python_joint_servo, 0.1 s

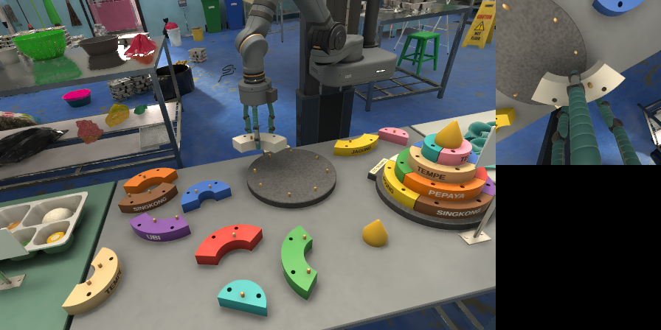R joints 50 11 31 116 -9 37 -82, 326 -413 109, 1 0 -100, 19 -98 1, 67. Torso joints 776. Base. Camera 1135 -553 582, -81 9 -57, 18 98 -10
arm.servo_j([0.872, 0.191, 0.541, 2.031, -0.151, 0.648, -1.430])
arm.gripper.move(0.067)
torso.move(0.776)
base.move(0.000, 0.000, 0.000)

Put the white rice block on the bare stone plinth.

arm.servo_j([0.781, 0.231, 0.472, 2.196, -0.113, 0.549, -1.223])
arm.gripper.move(0.058)
